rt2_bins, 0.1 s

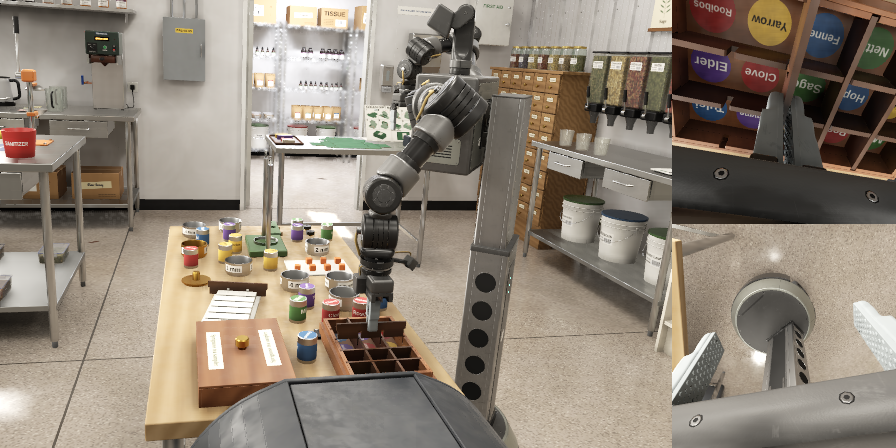R 319 -380 383, 0 0 -100, -48 -88 0, 110. L 25 721 74, 0 0 -100, -59 81 0, 4. Base. Camera -357 1881 625, 37 -89 -26, -92 -40 6

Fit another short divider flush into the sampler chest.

0 128 128 128 128 128 128 0 127 128 126 128 128 128 255 128 128 128
